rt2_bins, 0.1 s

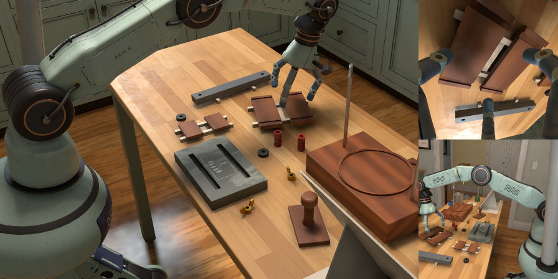R 526 278 65, -27 -1 -96, -96 -3 27, 100, tips 0 -58 147, 50 29 147, -50 29 147. Base. Camera 284 -915 779, 1 82 -57, 99 -7 -8

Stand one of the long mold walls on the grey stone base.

0 130 128 120 128 128 128 75 128 128 128 128 128 128 128 128 128 128 128 128
